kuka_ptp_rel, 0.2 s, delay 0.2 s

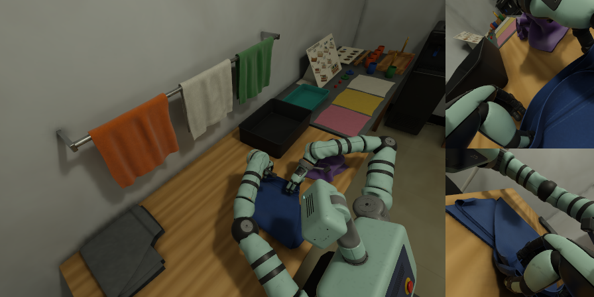R joints 94 109 -49 130 156 -58 -27, 476 -187 808, 3 20 -98, 17 96 21, 23, tips 13 22 105, 18 57 105, 3 57 105. L joints 135 20 -75 58 129 -76 9, 613 -188 809, -1 6 -100, -18 98 6, 27, tips 13 -17 104, 18 -57 105, 3 -56 105. Torso joints 3. Base. Camera 251 417 1644, 54 -50 -68, -73 -67 -9

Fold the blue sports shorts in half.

R: PTP_REL {A1 0.38, A2 0.15, A3 0.34, A4 -0.33, A5 -0.66, A6 -2.56, A7 1.97}
R: GRIP(22.3)
L: PTP_REL {A1 -0.45, A2 -0.36, A3 0.47, A4 -0.23, A5 -0.86, A6 1.49, A7 -0.63}
L: GRIP(23.0)
L: SET_thumb({thumb_x -0.1, thumb_y -1.3, thumb_z 0.2})
